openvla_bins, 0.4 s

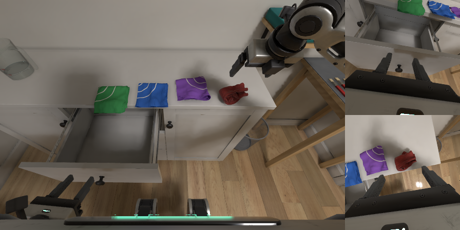R 242 -131 440, 1 18 98, 100 2 -1, 100. L -283 201 433, 7 -39 92, 100 7 -5, 56. Base. Head 0 54. Camera 1251, 0 -58 -81

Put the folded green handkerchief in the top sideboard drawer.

128 128 128 128 128 128 231 127 100 117 131 146 109 123 128 128 128 128 128
